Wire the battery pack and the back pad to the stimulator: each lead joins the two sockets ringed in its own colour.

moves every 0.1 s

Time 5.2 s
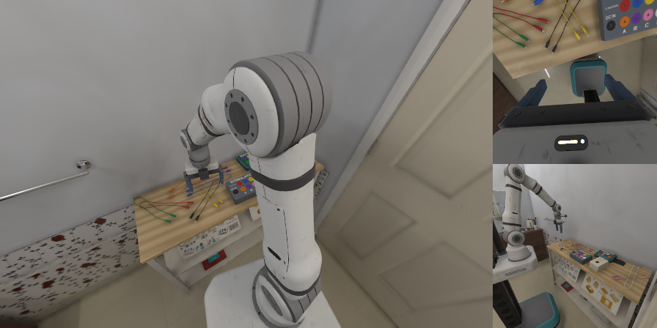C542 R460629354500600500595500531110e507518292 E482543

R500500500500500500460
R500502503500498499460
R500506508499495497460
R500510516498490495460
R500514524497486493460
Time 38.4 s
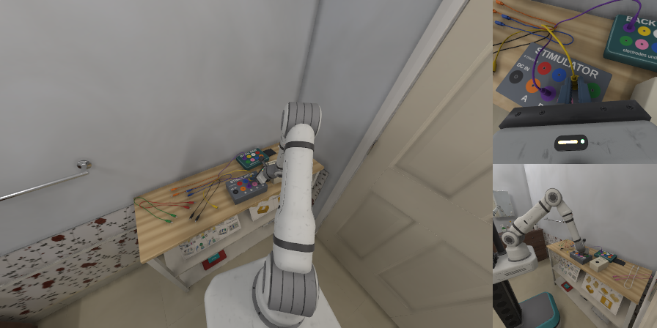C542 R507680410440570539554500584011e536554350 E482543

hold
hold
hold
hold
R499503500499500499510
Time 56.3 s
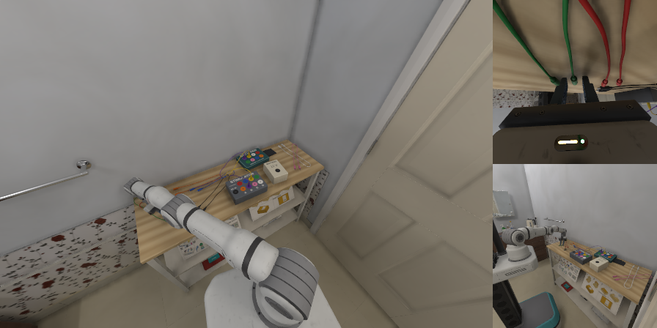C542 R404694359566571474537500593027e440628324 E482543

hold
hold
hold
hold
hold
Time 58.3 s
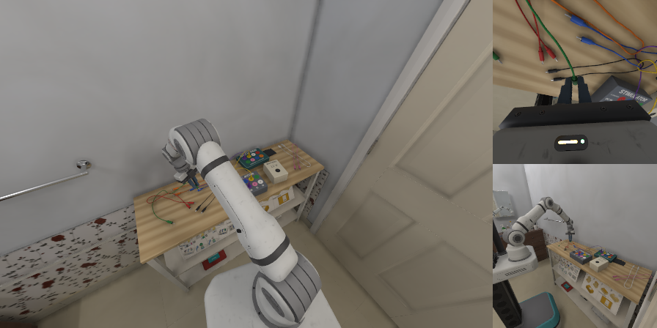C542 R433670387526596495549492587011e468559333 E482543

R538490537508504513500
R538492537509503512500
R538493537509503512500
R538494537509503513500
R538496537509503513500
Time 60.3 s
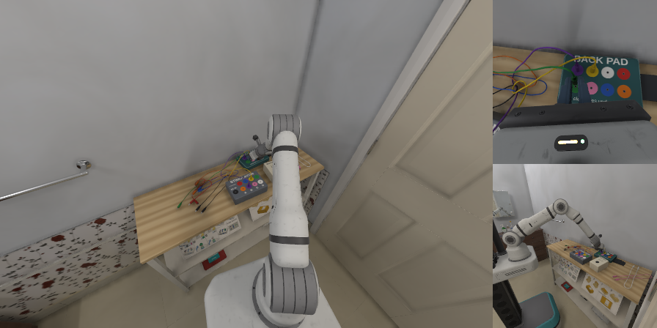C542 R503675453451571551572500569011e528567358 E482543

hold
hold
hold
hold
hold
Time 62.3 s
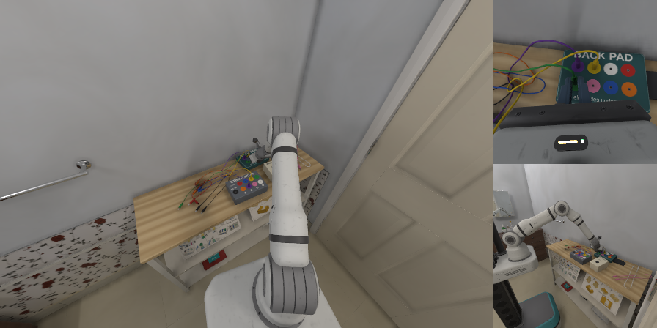C542 R503680453451571551572500569011e528570360 E482543

R500505500
R500504500
R499505500
R500505500
hold
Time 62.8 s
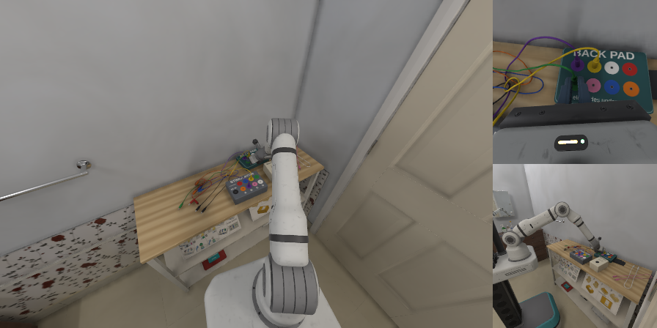C542 R503682453451571551572500569011e528572361 E482543

hold
hold
hold
hold
R500505499
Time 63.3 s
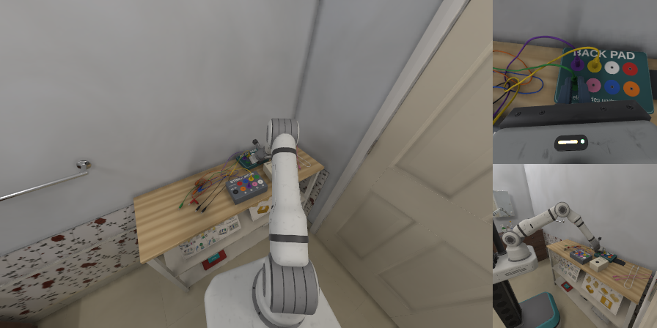C542 R503682453451571551572500569011e528572361 E482543

R499509499
R499512499
R499514499
hold
hold
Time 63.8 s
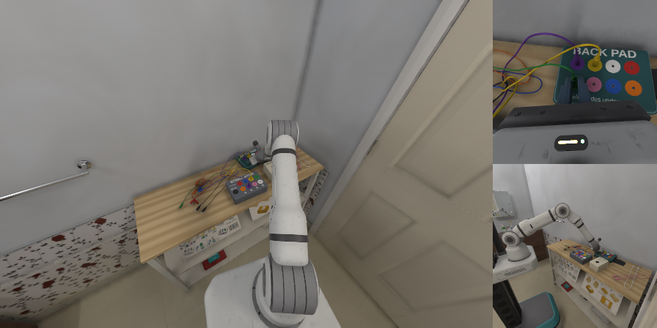C542 R503684454451570552572499569011e528574363 E482543

R499507499
R499504499
hold
R499503499
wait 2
R499503499499500500510
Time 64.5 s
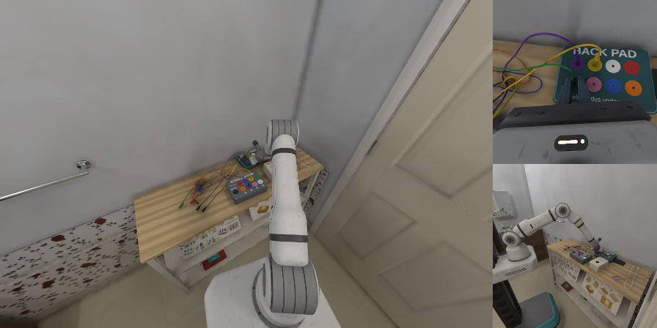C542 R503684453451570552572499569011e528573362 E482543

R499503499499500500509
hold
hold
R500500500
hold
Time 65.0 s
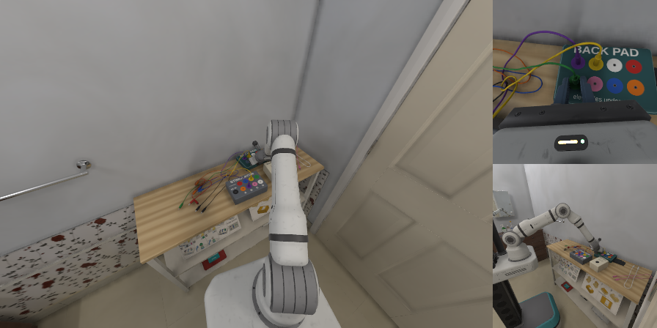C542 R503685453451571551572500569020e528574362 E482543

R504495497499501499500
R509486491497502499500
R515473485494503499500
R520463480490505498500
R522456479488506497508
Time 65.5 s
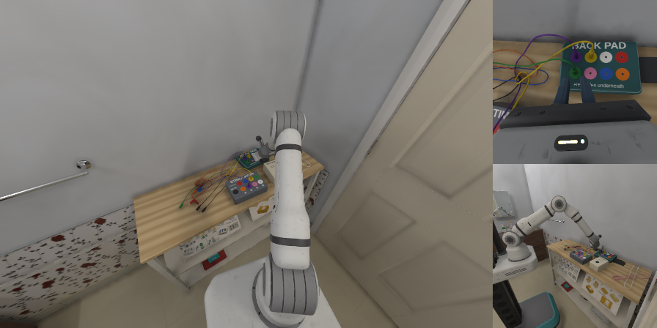C542 R510673446456577546576505564020e530563356 E482543

R521451480488506497500
R519449483488506497500
R516449486487506497500
R507455486487506496500
R494468483487506496500
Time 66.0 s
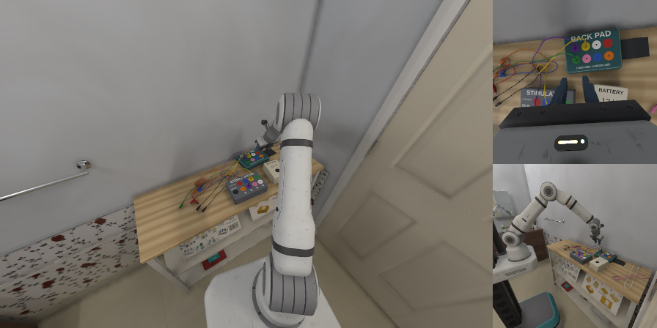C542 R517648438465588533583513553028e530546343 E482543

R481481480487506497500
R472490478488506497500
R466496476488506497500
R462501474488506497500
R459504474487506497500
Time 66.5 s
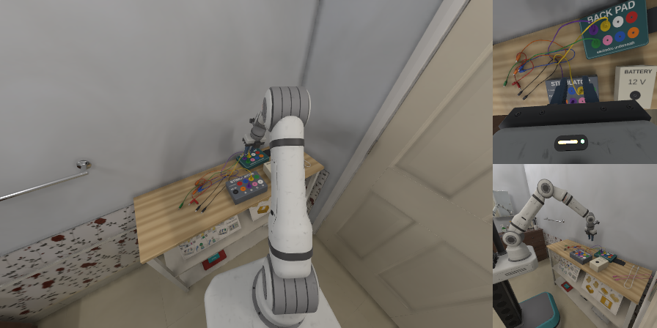C542 R501645426473595516590519540028e521541338 E482543

R457506474487506497500
R456507473488506497500
R455509472488506497500
R454509473488506498500
R454509473488506498500
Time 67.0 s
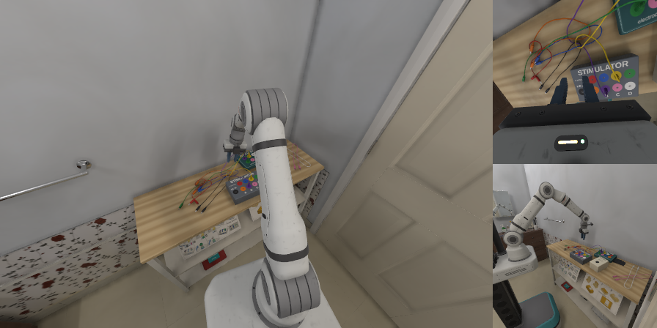C542 R480649413478598500594521527028e509542337 E482543

R454509473488507497500
R454510472488507497500
R453511472487506497500
R454510473488506498500
R454511473488506498500
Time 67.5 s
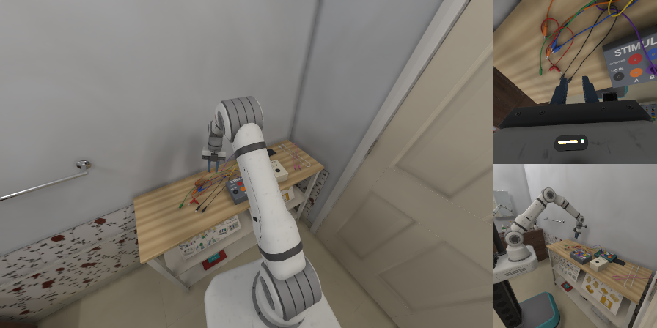C542 R455654399482596481597520511028e495547339 E482543

R454511473488506498500
R455511473488506497500
R456512474488506497500
R457512474488506497500
R458513475488506498500
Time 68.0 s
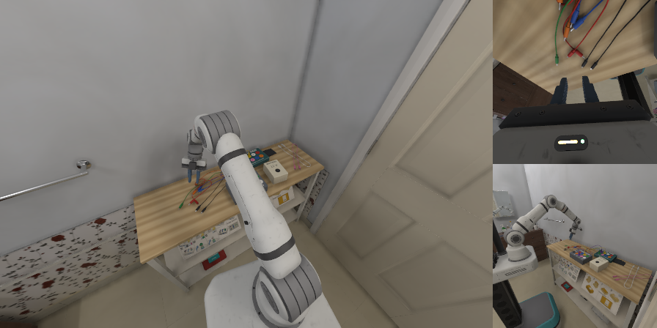C542 R429661384484590460599515495028e481557341 E482543

R460514477488506498500
R464516478487507498500
R469519481487507497500
R475522485488506497500
R481525489488506498500
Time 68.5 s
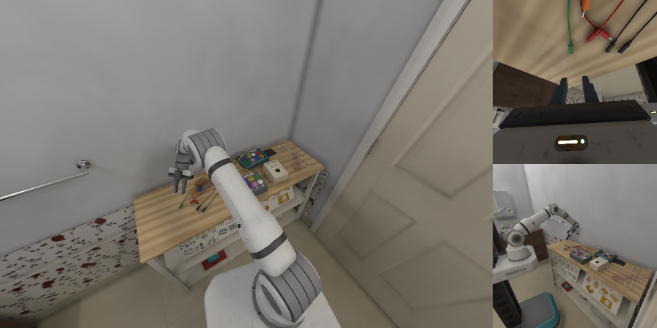C542 R413671375483581443598507481028e470573344 E482543

R486526492488506498500
R491526495489506498500
R495524496491505498500
R499518498494504498500
R500509500497502499500
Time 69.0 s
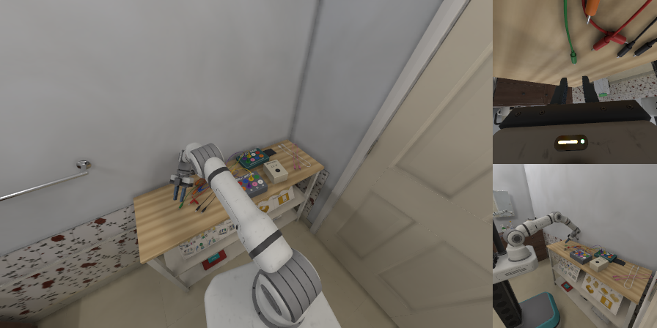C542 R409683373481571432596499472028e466590349 E482543

hold
hold
hold
R501513499500499500500
R501526499500498500500
R501528499
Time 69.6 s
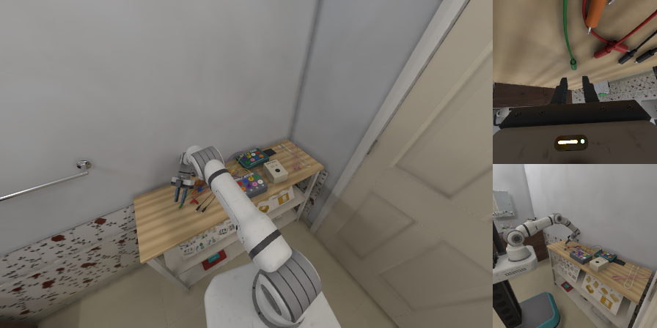C542 R410688373481571432596500473028e465595350 E482543

R500520500
R500512500
R500508500
R500504500
hold
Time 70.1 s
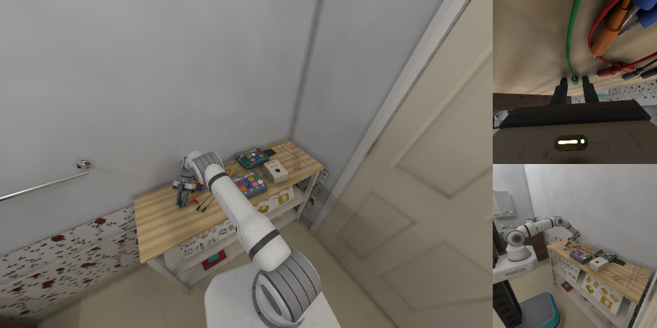C542 R409694373482571432596500474028e465600350 E482543

hold
R500501499500500500472
hold
hold
R500501500
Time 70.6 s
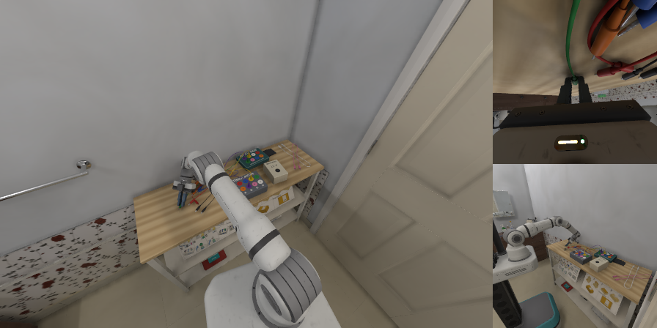C542 R410694373481571432596500474011e465600350 E482543

hold
hold
hold
hold
hold
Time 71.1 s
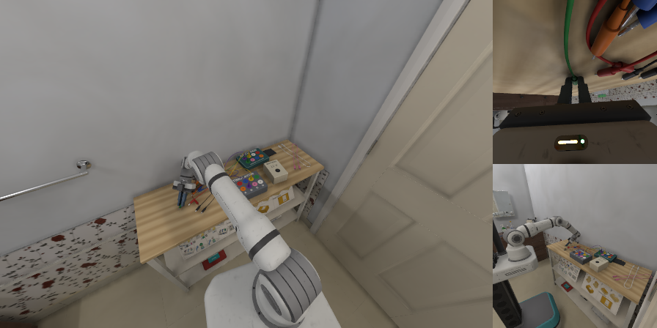C542 R409694373481571432596500474011e465600351 E482543

R499492497503498501500
R498481495506497502500
R498466493509495503500
R499458492512494503500
R500450492513493503500
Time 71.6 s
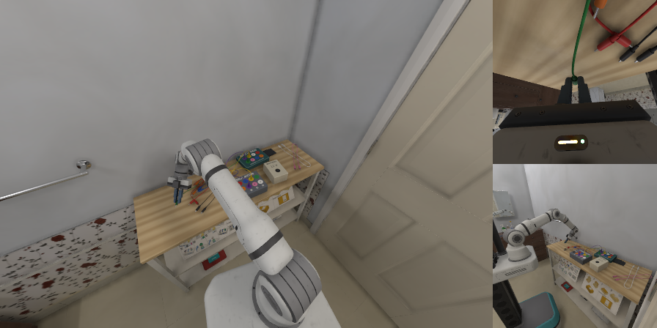C542 R409683370482578440598507480011e465583345 E482543

R503446492513492503500
R508445494513492504500
R512446497513492504500
R518448500513493504500
R524451503513493504500
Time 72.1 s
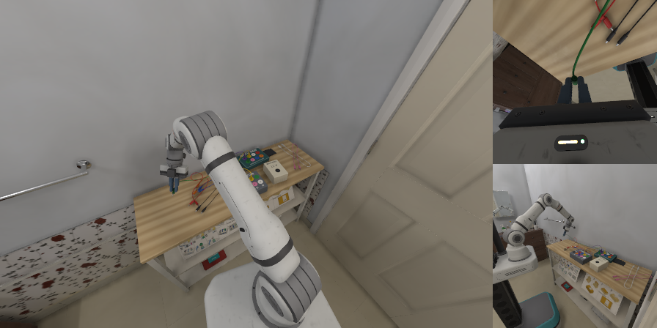C542 R414655368484589458599516496011e473553332 E482543

R531455508513493504500
R536460511514493503500
R541467515514493503500
R544473517513493503500
R547479520513493503500
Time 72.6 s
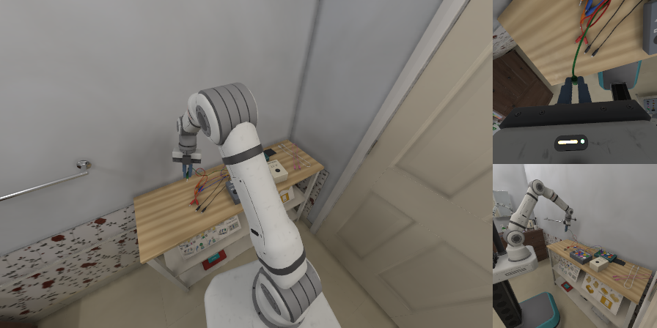C542 R435634375481596481596522515011e489534320 E482543

R549485522513492503500
R550491522513492504500
R550495523514493504500
R549499524514493503500
R549503524514493503500
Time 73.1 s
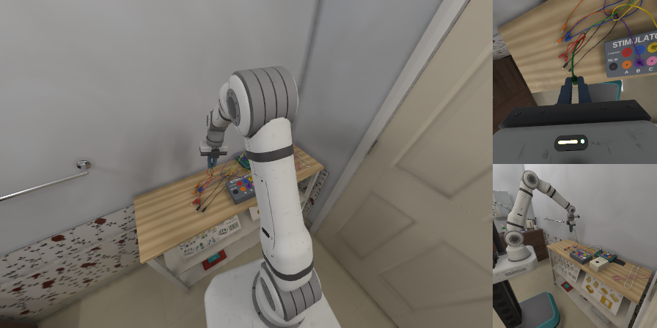C542 R459631385476597500592523532011e504526313 E482543

R549507525513493503500
R549510525513493504500
R548513525514493504500
R547516524514493504500
R546520524514493503500
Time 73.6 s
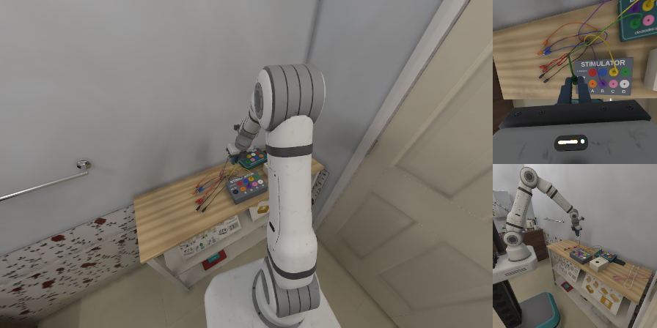C542 R486638399467592521585519550010e515525315 E482543

R545523523514493503500
R543526523514493503500
R541529522514493503500
R538534521513493504500
R534538518513492504500
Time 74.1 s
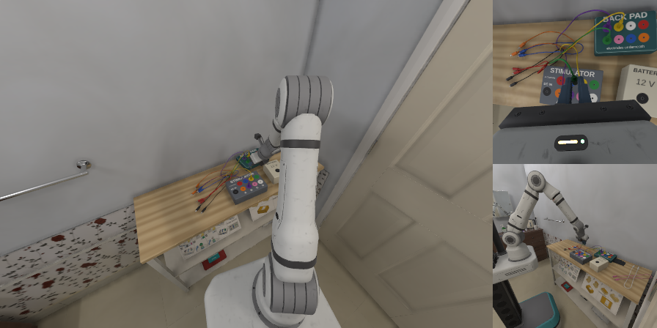C542 R506651409459584536577512562011e527532328 E482543

R527539515514492504500
R520539512514493503500
R512533507513494503500
R506525504510495502500
R502513501506497501500
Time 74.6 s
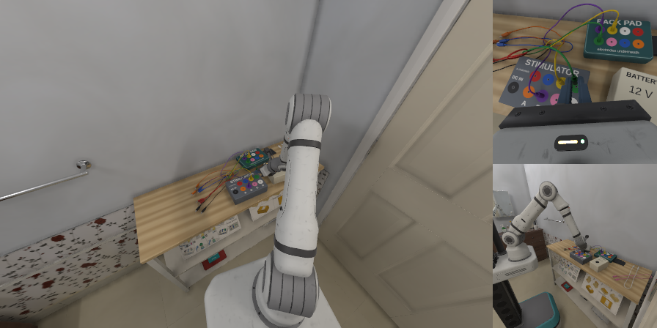C542 R515670415449572547569501573011e537546343 E482543

hold
hold
hold
R500507498
R501513498
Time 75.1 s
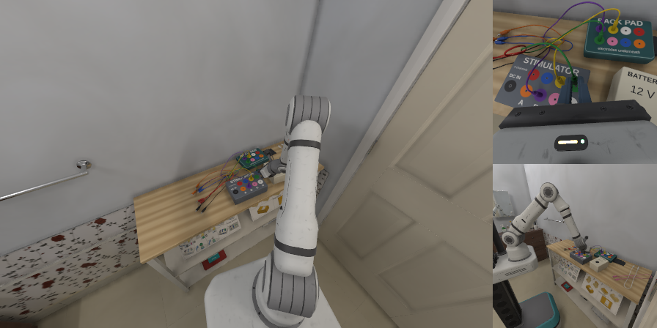C542 R516673414449571548568500573011e537548344 E482543

R501513498
R500509500
R499506500
R499504500
R500504500
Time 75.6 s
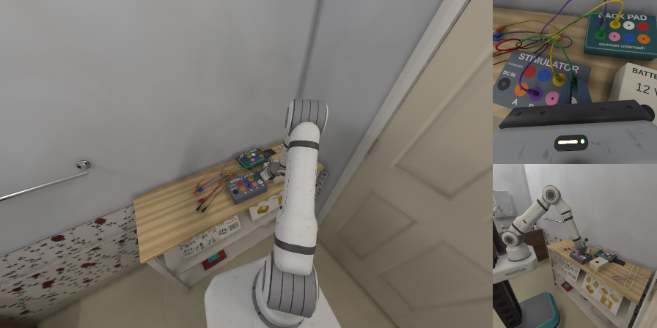C542 R516676414448571548568500573010e538551347 E482543

R500504500
hold
R500503500
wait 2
R499507499
R499511499
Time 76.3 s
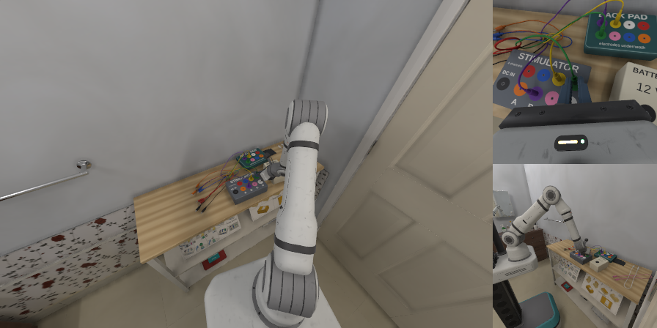C542 R516677415448571548568500573010e538552348 E482543

R500513499
R500514499
hold
hold
R500506499
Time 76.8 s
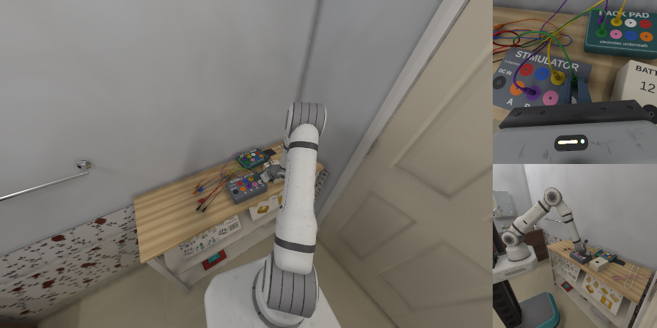C542 R516679415447569549568500573011e539554349 E482543

R500503499
R500502499
hold
hold
R500502499499500499510
R500502499499500499509
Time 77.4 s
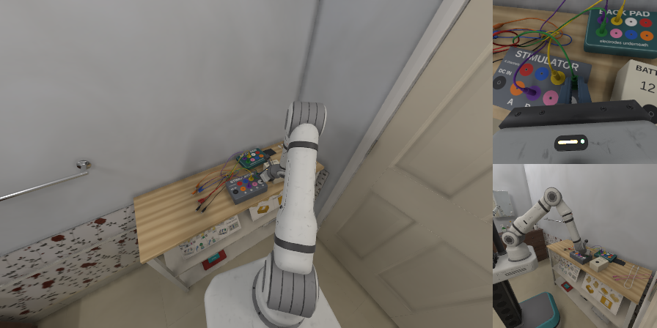C542 R516679414448570549568500573010e539554349 E482543

hold
hold
R503494497499500499500
R509485492497501497500
R515473486494502495500
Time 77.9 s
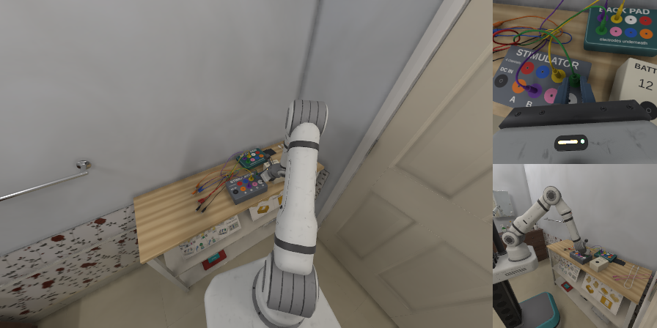C542 R517677413450573547569500573020e539551346 E482543

R519463481491502493500
R520454482490503491508
R518449484489503490500
R514446486489503490500
R509445489488503490500
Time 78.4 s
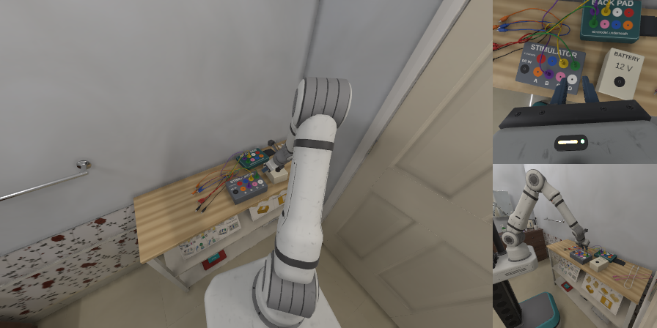C542 R526654404464586536572502569028e535532326 E482543

R500451485488503490500
R487461476488503490500
R476472467489503490500
R468479461489503490500
R465484460488503491500
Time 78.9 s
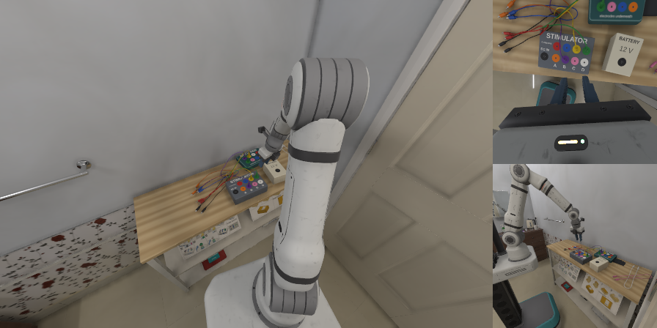C542 R518635391482596519576502564028e525521307 E482543

R464488460488503491500
R467490464489503490500
R472492469489503490500
R479492476488504491500
R484493482488504491500
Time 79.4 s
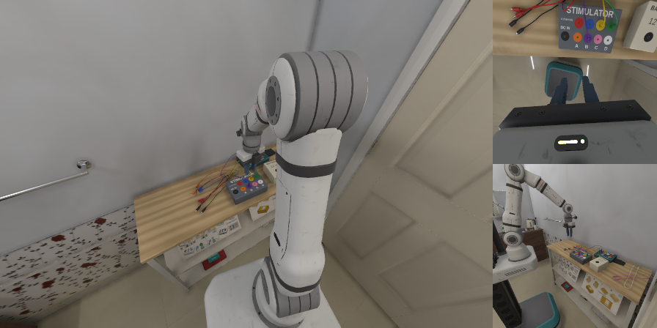C542 R504630375498600502580500560028e518519299 E482543

R489493488489503492500
R493493494491502493500
R497495498494501495500
hold
hold
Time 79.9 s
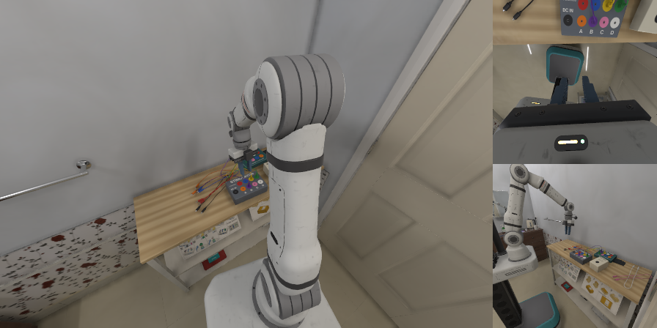C542 R499627370510599486582499557028e515520302 E482543

hold
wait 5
B500500498
B500500494
B499500486
B499500475
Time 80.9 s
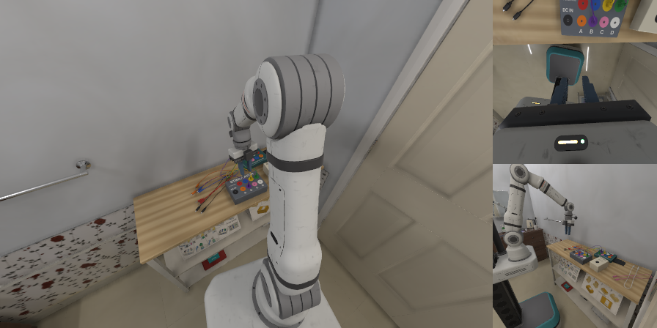C542 R499627370510599487582499557028e515520302 E482543

R501500500 B498500465
R501501501499501500500 B498499455
B497499445
R501500500500500500500 B497499435
B496498426
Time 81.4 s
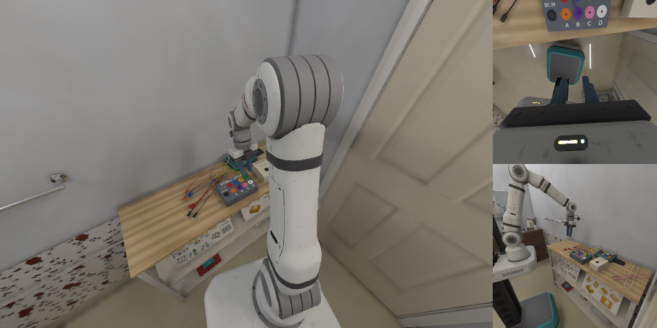C542 R500627370510598486583500556028e515520303 E482543

B497498418
R501500500 B497497410
B496497402
B495496396
B496494392
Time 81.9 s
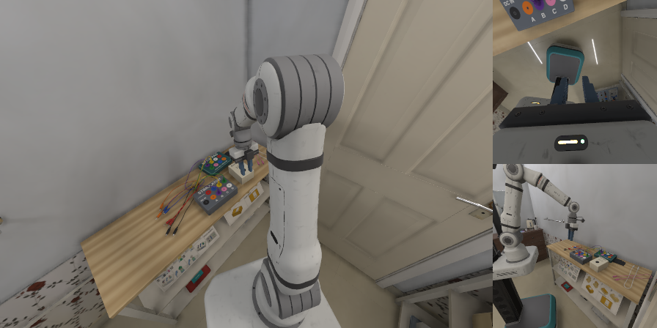C542 R500627371510599486583500556028e515520303 E482543

B496493385
R501500501 B495493377
R500499499 B495491375
B496488374
B496488373
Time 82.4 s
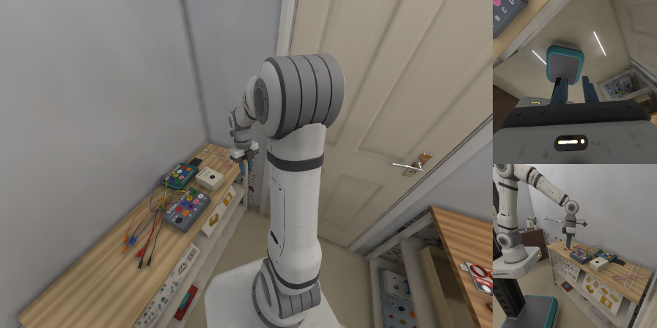C542 R500627371510599486583500556028e515520303 E482543

R500501500500501500500 B493490368
B496485372
B497482381
B493487385
B492484386
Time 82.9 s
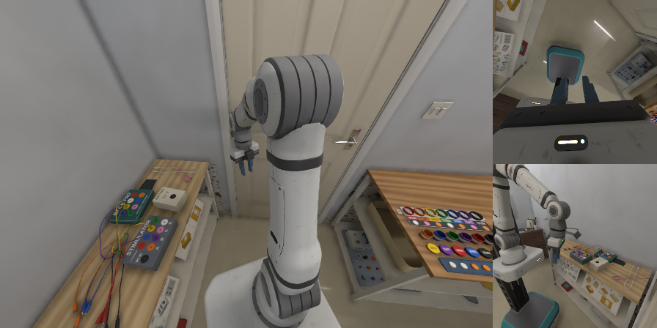C543 R500628370509598485583500556028e515520301 E482543

B495478399
B493480400
B491480398
B495474413
R503502506 B494474422
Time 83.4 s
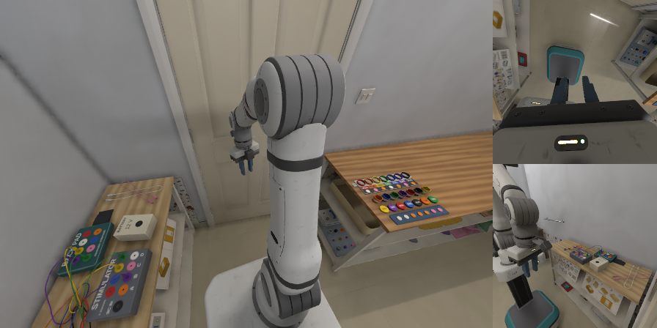C542 R501626371510599487583499556028e517520305 E482543

B493476423
B494472432
R501501502500499500500 B494470441
B494471443
B496469446
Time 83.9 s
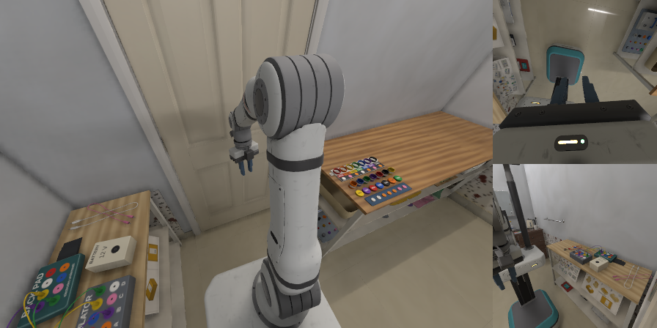C542 R500627371510599486583500556028e515520303 E482543

B497468458
B498469466
hold
B504468487
R499501501 B509468502
